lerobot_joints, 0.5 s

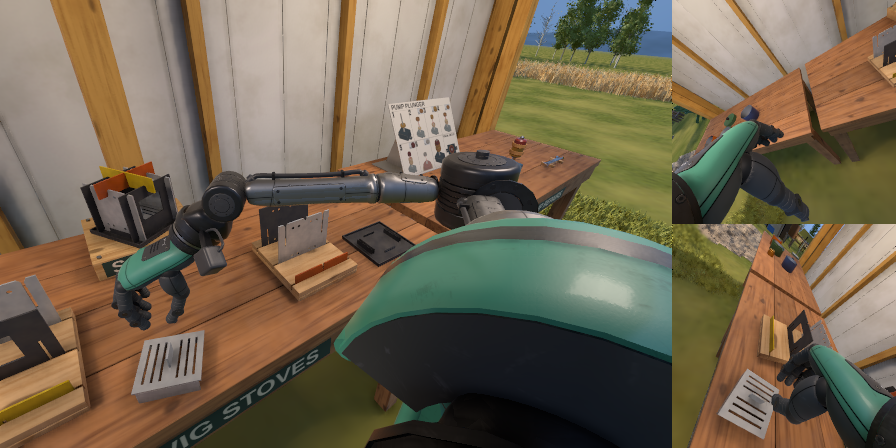R joints 74 80 -75 120 92 -46 -12, 450 -224 126, 5 5 -100, 67 74 7, 20, tips 16 30 124, 21 64 125, 4 65 125, -12 67 122, -28 69 109. L joints 1 72 51 118 82 -104 14, 360 445 341, 0 0 -100, -100 -1 0, 96, tips 15 12 123, 21 -106 124, 4 -106 125, -13 -107 122, -28 -104 102. Torso joints 284. Base. Head -59 30. Camera 85 -77 510, 40 -74 -54, -85 -52 7
{"right_j1.pos": 74.2, "right_j2.pos": 80.4, "right_j3.pos": -75.2, "right_j4.pos": 119.7, "right_j5.pos": 92.1, "right_j6.pos": -46.3, "right_j7.pos": -12.5, "right_grip.pos": 21, "right_thumb_x.pos": 15.6, "right_thumb_y.pos": 29.8, "right_thumb_z.pos": 123.5, "right_index_x.pos": 20.9, "right_index_y.pos": 63.7, "right_index_z.pos": 125.0, "right_middle_x.pos": 4.1, "right_middle_y.pos": 65.5, "right_middle_z.pos": 124.9, "right_ring_x.pos": -12.4, "right_ring_y.pos": 67.1, "right_ring_z.pos": 121.7, "right_little_x.pos": -27.7, "right_little_y.pos": 69.0, "right_little_z.pos": 109.5, "left_j1.pos": 1.0, "left_j2.pos": 71.9, "left_j3.pos": 51.4, "left_j4.pos": 117.8, "left_j5.pos": 81.7, "left_j6.pos": -104.4, "left_j7.pos": 14.0, "left_grip.pos": 100, "left_thumb_x.pos": 15.0, "left_thumb_y.pos": 12.0, "left_thumb_z.pos": 123.1, "left_index_x.pos": 21.1, "left_index_y.pos": -105.7, "left_index_z.pos": 124.2, "left_middle_x.pos": 4.0, "left_middle_y.pos": -106.2, "left_middle_z.pos": 125.3, "left_ring_x.pos": -12.5, "left_ring_y.pos": -106.9, "left_ring_z.pos": 121.5, "left_little_x.pos": -28.1, "left_little_y.pos": -104.4, "left_little_z.pos": 102.2, "t1.pos": 283.7, "forward.pos": 0.0, "left.pos": 0.0, "turn_left.pos": 0.0, "pan.pos": -58.9, "tilt.pos": 30.0}

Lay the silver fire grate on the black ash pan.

{"right_j1.pos": 70.5, "right_j2.pos": 79.5, "right_j3.pos": -77.2, "right_j4.pos": 118.4, "right_j5.pos": 89.2, "right_j6.pos": -41.8, "right_j7.pos": -13.4, "right_grip.pos": 24, "right_thumb_x.pos": 14.7, "right_thumb_y.pos": 27.4, "right_thumb_z.pos": 124.3, "right_index_x.pos": 20.9, "right_index_y.pos": 66.2, "right_index_z.pos": 124.9, "right_middle_x.pos": 4.1, "right_middle_y.pos": 66.4, "right_middle_z.pos": 124.8, "right_ring_x.pos": -12.5, "right_ring_y.pos": 67.1, "right_ring_z.pos": 121.8, "right_little_x.pos": -27.6, "right_little_y.pos": 68.6, "right_little_z.pos": 109.5, "left_j1.pos": 1.0, "left_j2.pos": 71.9, "left_j3.pos": 51.4, "left_j4.pos": 117.8, "left_j5.pos": 81.7, "left_j6.pos": -104.4, "left_j7.pos": 14.0, "left_grip.pos": 100, "left_thumb_x.pos": 15.0, "left_thumb_y.pos": 12.0, "left_thumb_z.pos": 123.1, "left_index_x.pos": 21.1, "left_index_y.pos": -105.7, "left_index_z.pos": 124.2, "left_middle_x.pos": 4.0, "left_middle_y.pos": -106.2, "left_middle_z.pos": 125.3, "left_ring_x.pos": -12.5, "left_ring_y.pos": -106.9, "left_ring_z.pos": 121.5, "left_little_x.pos": -28.1, "left_little_y.pos": -104.4, "left_little_z.pos": 102.2, "t1.pos": 283.7, "forward.pos": 0.0, "left.pos": -0.1, "turn_left.pos": 0.0, "pan.pos": -58.9, "tilt.pos": 30.0}
